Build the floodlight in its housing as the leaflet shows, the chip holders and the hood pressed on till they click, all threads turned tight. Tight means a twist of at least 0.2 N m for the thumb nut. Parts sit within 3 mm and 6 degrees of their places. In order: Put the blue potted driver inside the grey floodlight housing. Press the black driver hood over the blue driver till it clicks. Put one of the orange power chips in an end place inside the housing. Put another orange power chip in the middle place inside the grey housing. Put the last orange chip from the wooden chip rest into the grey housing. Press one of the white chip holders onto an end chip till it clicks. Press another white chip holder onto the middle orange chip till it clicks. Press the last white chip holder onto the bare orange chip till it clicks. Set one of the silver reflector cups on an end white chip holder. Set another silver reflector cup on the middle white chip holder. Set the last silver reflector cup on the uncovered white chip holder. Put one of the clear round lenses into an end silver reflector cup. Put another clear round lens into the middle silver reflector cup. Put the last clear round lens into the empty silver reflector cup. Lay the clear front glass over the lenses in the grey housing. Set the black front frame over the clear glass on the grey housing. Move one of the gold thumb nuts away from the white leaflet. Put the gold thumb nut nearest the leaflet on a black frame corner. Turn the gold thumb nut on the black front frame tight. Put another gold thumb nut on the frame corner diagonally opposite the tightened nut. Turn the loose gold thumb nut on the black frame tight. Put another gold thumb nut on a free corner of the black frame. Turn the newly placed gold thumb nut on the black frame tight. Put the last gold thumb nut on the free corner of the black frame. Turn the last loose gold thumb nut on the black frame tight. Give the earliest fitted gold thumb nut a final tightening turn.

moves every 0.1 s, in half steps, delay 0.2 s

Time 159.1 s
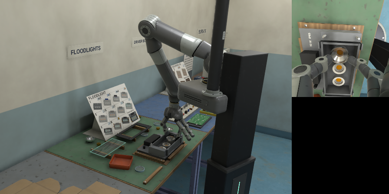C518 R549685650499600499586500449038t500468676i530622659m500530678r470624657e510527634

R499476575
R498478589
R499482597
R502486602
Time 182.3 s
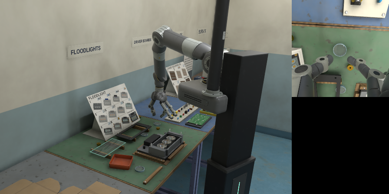C518 R532688734500600500586500450035t500470676i530625657m500528678r470622659e529543669

R502542499499500498500
R500542500
R500538500
R500530500
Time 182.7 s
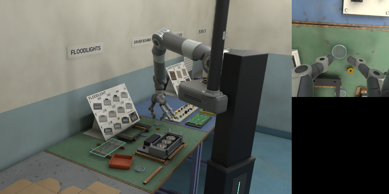C518 R532693734501600500586499450035t500470676i530625657m500528678r470622659e529548671

R500522500
R498514501
R500508500
hold
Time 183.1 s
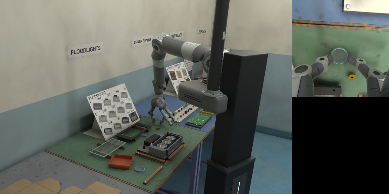C518 R532700734501600500586499450035t500470676i530625657m500528678r470622659e529554672

hold
Rt500504500m500496500r500502498
Rt500505500m500495500
Rt500505500
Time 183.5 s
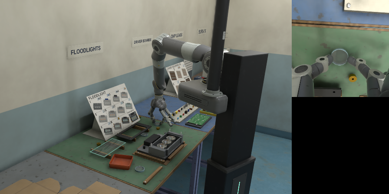C518 R532701734501600500586499450035t500470676i530625657m500528678r470622659e529555672

Rt500505500m500495500
Rt500505500m500499500
Rt500505500m500501500
Rt500505500m500501500
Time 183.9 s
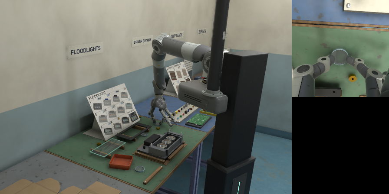C518 R532701734501600500586499450026t500474676i530625657m500524678r470621660e529555672

Rt500501499m500498499
Rt500505498i500498502m500490497r500502498
Rt500509497i500494505m500484495r500498502
Rt500512495i500493506m500480493r500494505
Ri500492506r500492506
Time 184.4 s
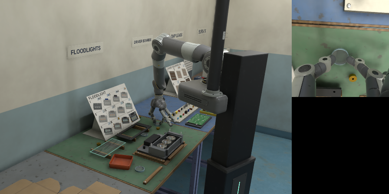C518 R532701734501600500586500450025t500477676i530625657m500525678r470621660e529555672

Ri500492506r500491506
Rt500512496i500492506r500493505
Ri500492505r500492505
R499500498i500492505r500492505
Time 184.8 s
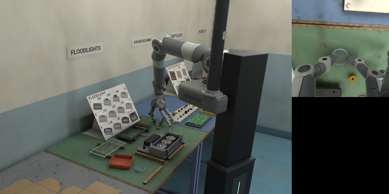C518 R532701734501600500586499450025t500476676i530616664m500524678r470613667e529555672

R500488500i500492505
R501476497i500492505r500495503
R507470482i500492505r500496502
R512470459
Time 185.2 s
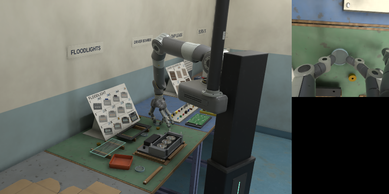C518 R532700733501600500586499450025t500476676i530606670m500524678r470604672e529554672

R516464438
R522458422r500497501e510420483
R525456408e515414480
R528454400e515416474
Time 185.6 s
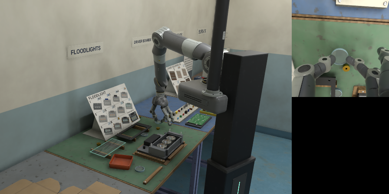C518 R535693726500600500586500450025t500476676i530599675m500524678r470600674e529543669

R525456395r500497501
R524460393
R524462393497502499500
R525466395
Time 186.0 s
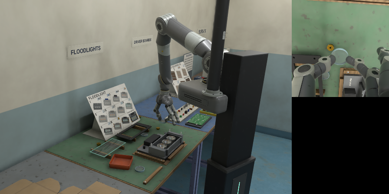C518 R540683704500600501587500450025t500476676i530599675m500524678r470597675e533524664

R521474405
R518482418498500501500
R516488423
R517494420e579492539
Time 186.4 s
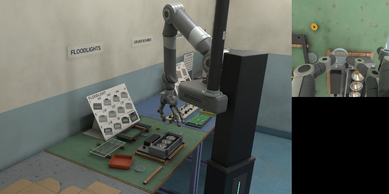C518 R545676681501600500586500449025t500476676i530599675m500524678r470595676e543510662

R513498417e559504533
R508504420e551518536
R507516427e538536542
R504524441e523548542
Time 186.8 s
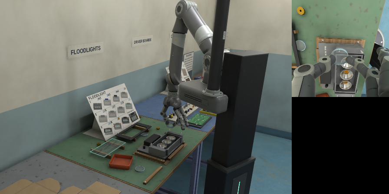C518 R549674664500600500586500449025t500476676i530599675m500524678r470595676e560507670

R500526461e513546534
R499520478e505534522
R500510491e502516510
R501502497e501504502
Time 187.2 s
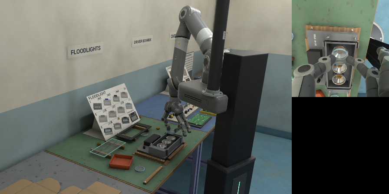C518 R550678651500600500586500449025t500476676i530599675m500524678r470595676e566516679

hold
hold
R499510503
R499520503
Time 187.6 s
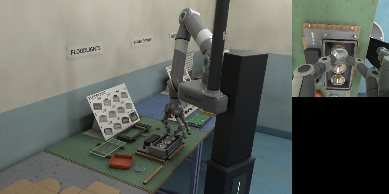C518 R550680650500600500586500449025t500476676i530599675m500524678r470595676e566518680

R501526502
R501528502
R500522500
R500514500
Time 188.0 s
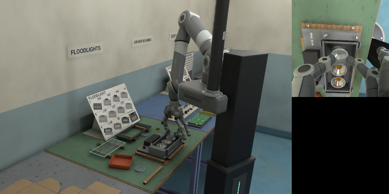C518 R550683650500600500586500449025t500476676i530599675m500524678r470595676e566522682

R500508500
R500502500
hold
hold
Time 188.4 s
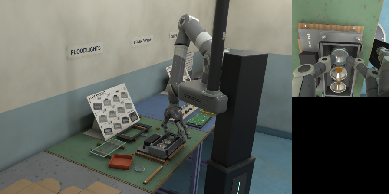C518 R550687650500600500586500449025t500476676i530599675m500524678r470595676e566527685

Ri500500499
Rt500508497i500507496m500486495r500507497
Rt500501499i500515491m500495498r500520489
Rt500496500i500519488m500501500r500522486
Rt500495500i500516489m500503500r500520486
Rt500495500i500513490r500514489
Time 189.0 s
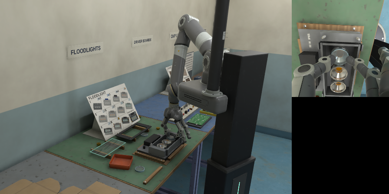C518 R549687650500600500586500449025t500476676i530604672m500524678r470602673e566527685

Rt500497500i500509492
Rt500499500m500501500
R500498500
R500488500i500503497
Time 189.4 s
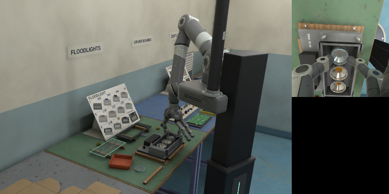C518 R549687650500600500586500449032t500471676i530623659m500527678r470623658e566527685

R498476496500498500500t500499500i500503497m500501500
R490474483500494500500i500503497
R478478466500488500500
R463480446500482500500i500503497
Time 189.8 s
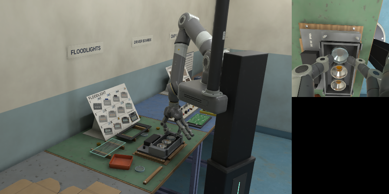C518 R549684650500600500586500450033t500471676i530620661m500527678r470624657e566524683

R451480430500476500500i500506495
R444482418500472500500
R439482409500468500500
R439486407500468500500e407494434
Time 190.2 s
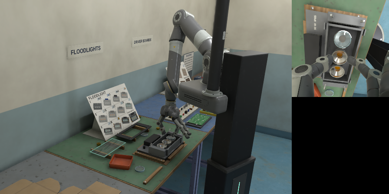C518 R542680639500600500592500461034t500470676i530618663m500528678r470624657e555520677

R437488408500468500500e411496428
R437492408500466500500e417496421
R437496408498466501500e423498416
R437500408498466501500e430502413
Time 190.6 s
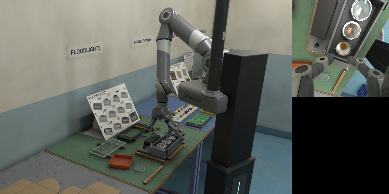C518 R528676619500600500599500485034t500470676i530624657m500528678r470624657e535519662

R437506408500466500500e436508415
R439516409500468500500e440522424
R442526414498468501500
R453536434498470501500
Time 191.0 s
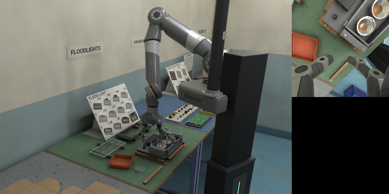C518 R515677598500600500599500511034t500470676i530624657m500528678r470624657e519519643

R466542454500476500500
R482538475500484500500
R494528492498488501500
R498514501
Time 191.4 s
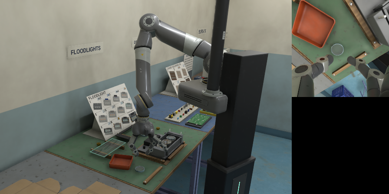C518 R504684583501600500594499533034t500470676i530624657m500528678r470624657e508528630

hold
R500500500
hold
R500502500
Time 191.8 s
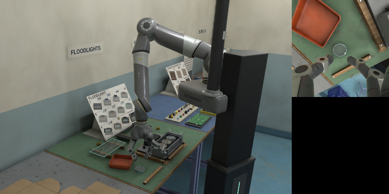C518 R503688582501600500593499538034t500470676i530624657m500528678r470624657e506532629

R501514502
R503528501501500502500
R502538499
R500540500e489544505
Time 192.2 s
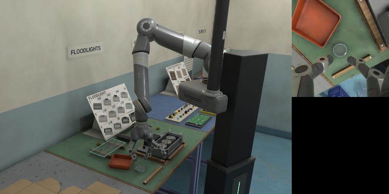C518 R503689582501600500593500538034t500470676i530624657m500528678r470624657e506533629

R501536502e492540506
R501528502e494532507
R502520499
R500516500
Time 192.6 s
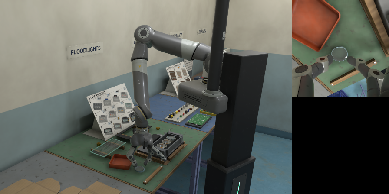C518 R504698582500600500593500538034t500470676i530624657m500528678r470624657e503542630

hold
hold
hold
R500500500t500504500m500496500
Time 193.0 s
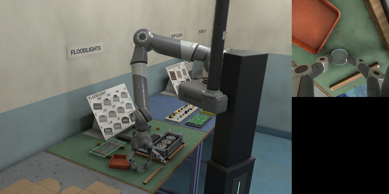C518 R504701582500600500593500538034t500470676i530624657m500528678r470624657e503546630

Rt500505500m500495500
Rt500505500m500495500
Rt500505500m500495500
Rt500505500m500494500
Rt500505500m500499500
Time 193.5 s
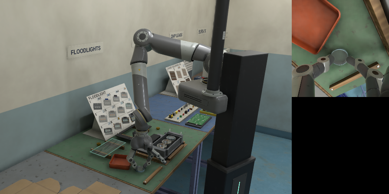C518 R504701582500600500593500538028t500473676i530624657m500525678r470624657e503546630

Rt500502499m500496499
Rt500506497i500498502m500490496r500496503
Rt500510496i500494505m500483494r500493506
Rt500512496i500490508m500481493r500493506
Rt500512496i500491507m500481493r500492506
Ri500492506r500492506
